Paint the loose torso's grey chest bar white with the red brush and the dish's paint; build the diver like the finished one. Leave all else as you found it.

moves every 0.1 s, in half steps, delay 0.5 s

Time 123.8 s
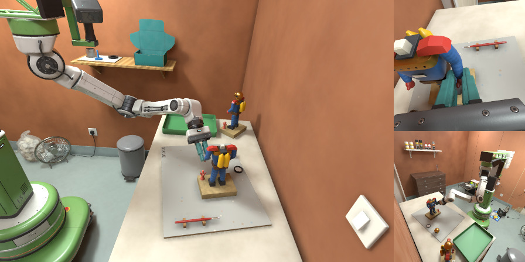C532 R517635412531561427406510468015e422618488

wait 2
R495492508
R489478521
R485468533
R486466534
R488472526
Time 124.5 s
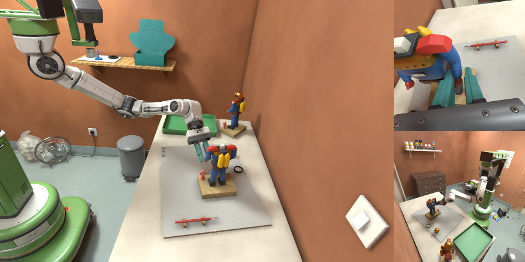C532 R517636412531561427406510468022e421619488

R493484516
R497494507
hold
hold
hold
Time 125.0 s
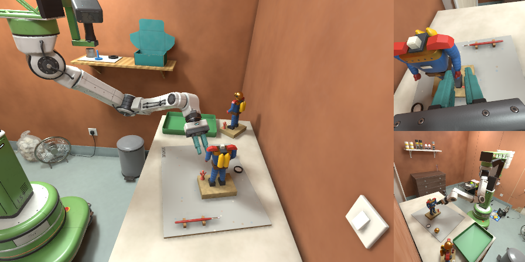C532 R514629418531561427406510468022e419618493

R506498517499490503540
R514500538498478504540
R528512565497472502540
R539524584497470502540e476518503
R547532596495470503536
R548536595497472502500
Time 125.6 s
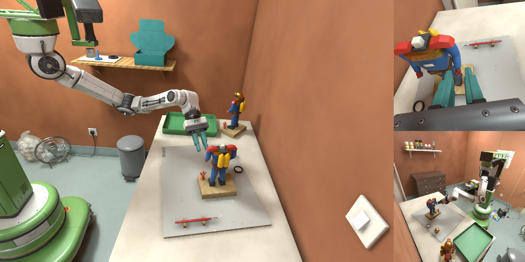C532 R514628420531561427406510468022e419618494

R550540594497474502500
R551540591497474502500
R552542590496474500500
R553546587497474499500
R555548586497472502500
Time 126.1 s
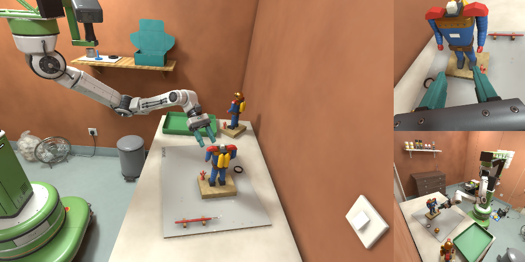C532 R523634439547560435417506445057e414621496

R552548578497470502500
R544540557497474499500
R530532533497480499500
R518518515500488500500
R509508504500494500500
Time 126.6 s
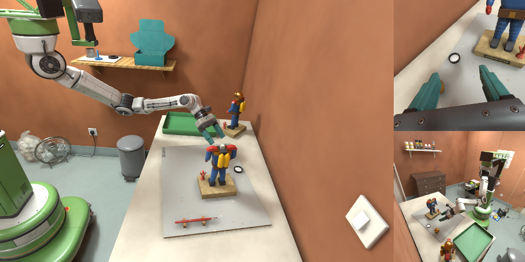C532 R535644460559558444430503429070e415619496

R503502501
hold
hold
hold
R514516489500494500500
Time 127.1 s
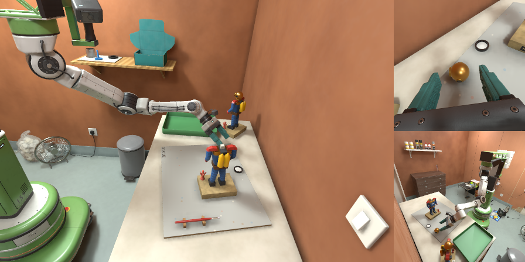C532 R545654473568557455445500416070e419617494

R527534479500488500500
R534546475
R532544483
R527536486500498500500
R519530489
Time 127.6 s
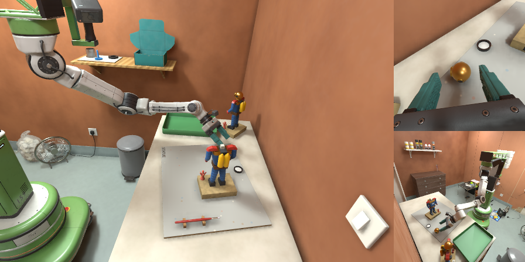C532 R546654473569557456446500416070e419617494

R510516494
hold
hold
R500500500502500499460
R498500501502500499460
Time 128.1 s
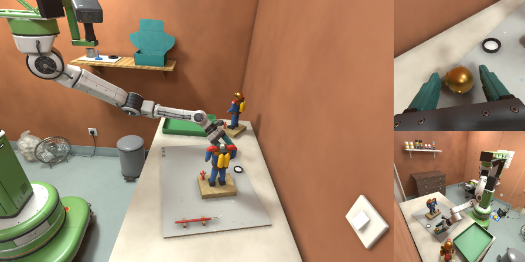C532 R554666468571557459451500413070e429612484

R497498499500500500460
R500498500
R500500500500500500460
R500500500500500500460
R500500500500500500490
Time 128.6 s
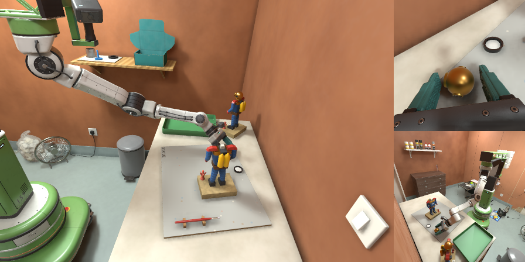C532 R555666468571557460451500413070e430612483

R500500500500500500490
R500500500500500500490
hold
hold
hold
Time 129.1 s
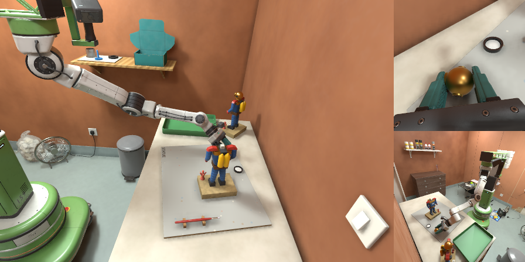C532 R555666468571557460451500413046e429612483

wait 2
R499468498500496500500
R500436496500490500500
R495410484500482500500
R491402470500472500500
R487400456500470500500
R482404448499470498500
R480410440499472498500
R479416435499474498500
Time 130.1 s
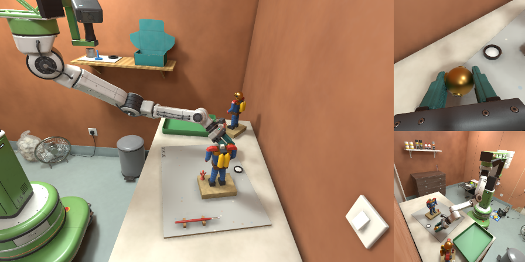C532 R554656467574558465457500410046e425615486

R483430442500480500500e517476513
R485448453500484500500e525444560
R486460466500486500500e528428572
R484462458500486500500e533422555
R479450443500482500500e546410533
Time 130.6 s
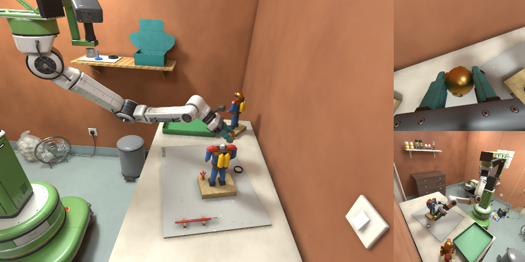C532 R550633455580557483479500402046e422621481

R473438430501478502500e554410504
R471434422499474503500e555424471
R469436418498472501500e553442444
R467442415500468500500e553436430
R468456417500466500500e554424423
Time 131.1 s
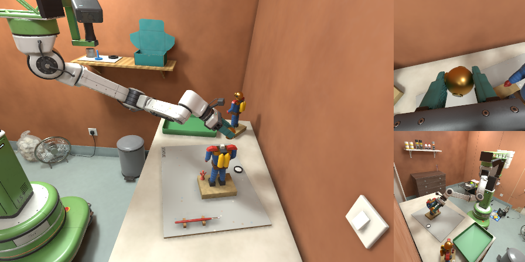C532 R546620442582557496494500400046e428609491

R472474431500464500500e545426421
R479496450500464500500e531442427
R488514472500472500500e519462444
R494524490500482500500e511476468
R497520499500492500500e505482490
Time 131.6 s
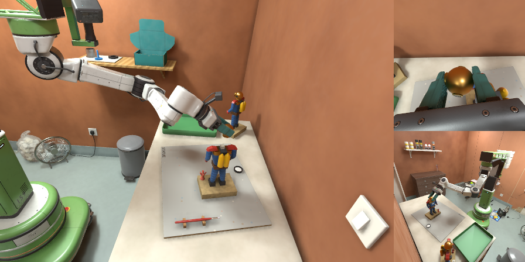C532 R537605421580557516519500402046e442589483

R499512498e504488495
hold
R500500500
hold
hold
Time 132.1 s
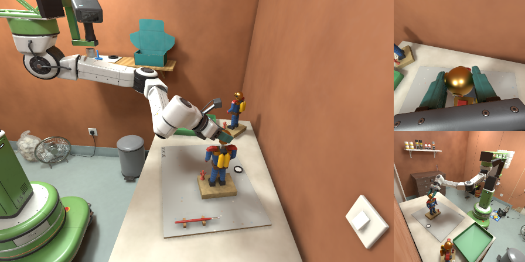C532 R533606412574557535543500410046e449576467

hold
R497502499
R497506499499498498500e502492499
R499508498e501484502
R499506498e501486502
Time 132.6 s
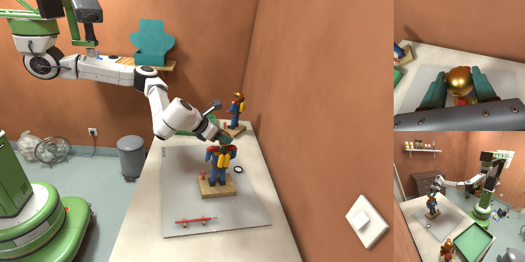C532 R534607412574557535543500410046e450574467

R498504501498500501500e502484503
R498504501e502482503
R500502500e503484498
R500504500e502488499
R500504500e502490499
R500506500
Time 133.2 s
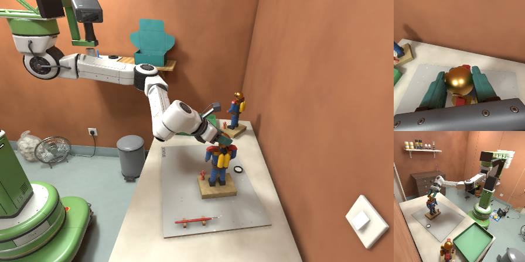C532 R533609412574557535543499410046e450572467

R500508500
R500506500
R500508500
R500508500
hold
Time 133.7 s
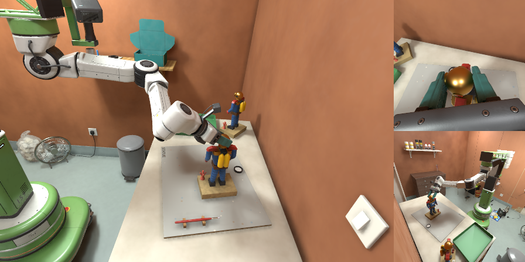C532 R533610412574557535543499410046e451569467

R498502501
hold
hold
R500502500500500500512
hold
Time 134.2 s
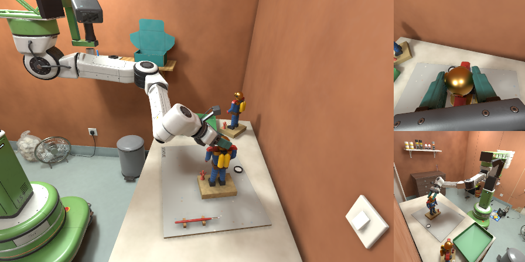C532 R533612412574557535543499410046e451570467

hold
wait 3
R496496498
R484486493e503476501
R471474487e504460500
R460460480e503458501
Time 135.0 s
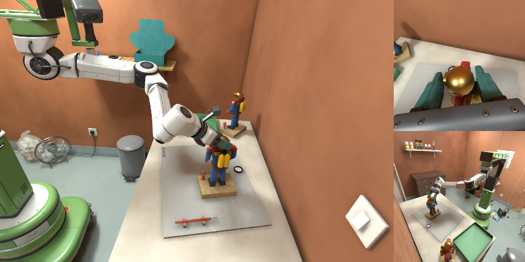C532 R533612412574557535543499410058e451570467

R452456475e504448495
R448452473
R450452476e500438493
R461464482e499440487
R471472487e498456489
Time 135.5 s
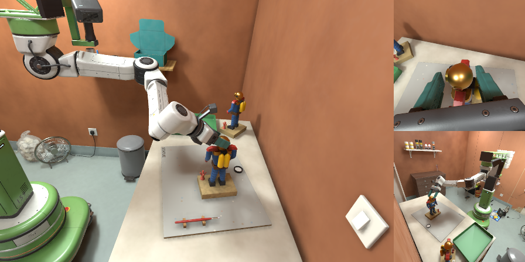C532 R529609410574557535543499410058e451566467

R481486493e499484498
R491492496
R497498499
hold
hold
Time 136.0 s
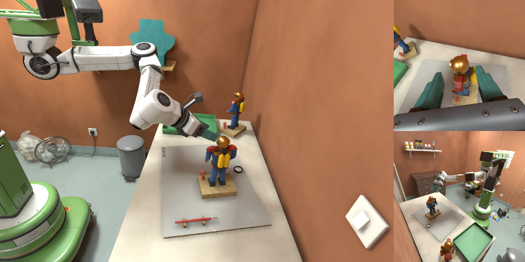C532 R517598404574557535543499410058e451552465

hold
hold
hold
hold
hold
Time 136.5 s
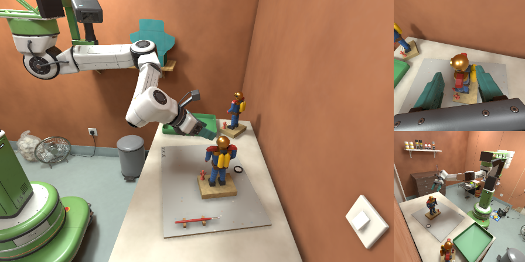C532 R516596404574557535543499410058e451549465

hold
hold
hold
hold
hold
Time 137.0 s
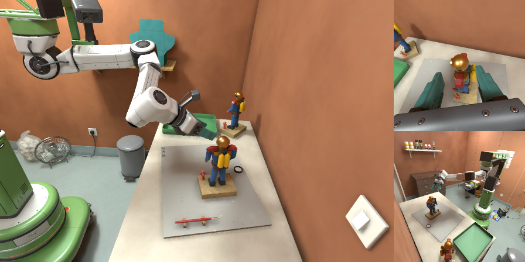C532 R516596404574557535543499410058e451549465

done
